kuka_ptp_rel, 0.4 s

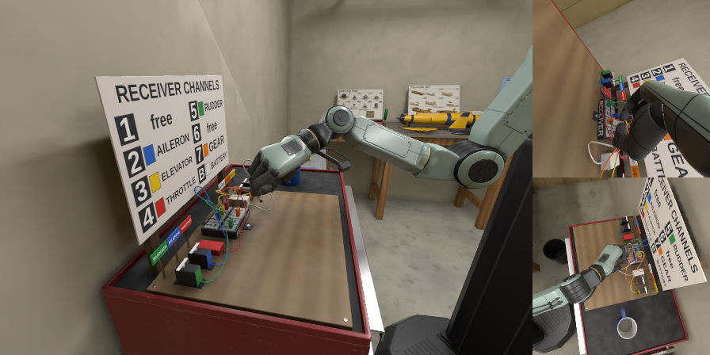R joints 29 18 96 30 -58 -69, 711 -249 75, 48 -37 -80, 83 48 28, 0, tips 22 42 129, 24 68 131, 8 54 76, -13 52 68. Torso joints 769. Camera 888 269 345, -33 -86 -38, -93 37 -2

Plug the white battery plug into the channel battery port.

PTP_REL {A1 1.45, A2 -1.19, A3 -3.44, A4 11.47, A5 4.75, A6 -32.57}
SET_thumb({thumb_x 0.4, thumb_y 1.0, thumb_z 0.2})
SET_index({index_x 0.5, index_y -1.1, index_z -0.6})
